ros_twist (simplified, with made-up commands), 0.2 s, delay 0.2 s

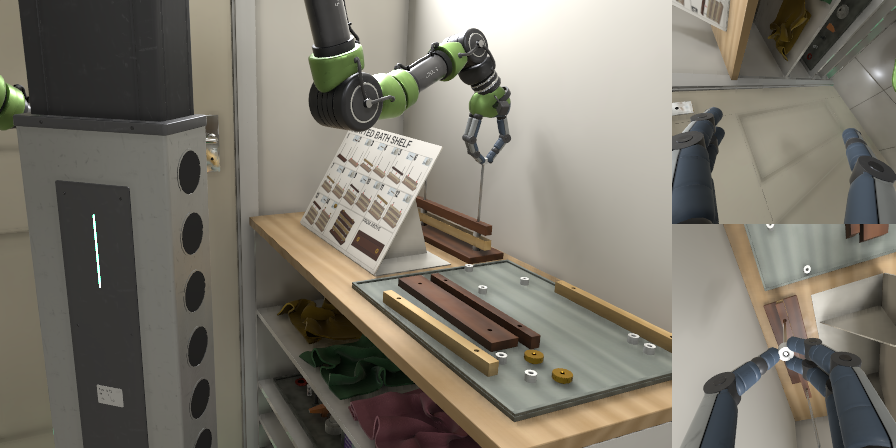R 496 -503 233, 2 2 -100, -50 86 1, 6, tips 0 -13 145, 12 12 147, -12 9 146. L 237 193 66, 75 -13 -64, -63 11 -77, 126, tips 0 75 145, 12 -74 147, -12 -74 147. Base. Camera -929 -583 475, 92 27 -28, 29 -96 2

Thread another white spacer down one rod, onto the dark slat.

right_twist: {linear: {x: -0.007, y: -0.001, z: -0.114}, angular: {x: 0.41, y: -0.49, z: -0.01}}
right_gripper: {position: 0.000}
right_thumb: {thumb_x: 0.000, thumb_y: 0.000, thumb_z: 0.000}
right_index: {index_x: 0.000, index_y: 0.000, index_z: 0.000}
right_middle: {middle_x: 0.000, middle_y: 0.000, middle_z: 0.000}
left_twist: {linear: {x: 0.000, y: 0.000, z: 0.000}, angular: {x: 0.00, y: 0.00, z: 0.00}}
left_gripper: {position: 0.126}
left_thumb: {thumb_x: 0.000, thumb_y: 0.000, thumb_z: 0.000}
left_index: {index_x: 0.000, index_y: 0.000, index_z: 0.000}
left_middle: {middle_x: 0.000, middle_y: 0.000, middle_z: 0.000}
cmd_vel: {linear: {x: 0.000, y: 0.000}, angular: {z: 0.00}}
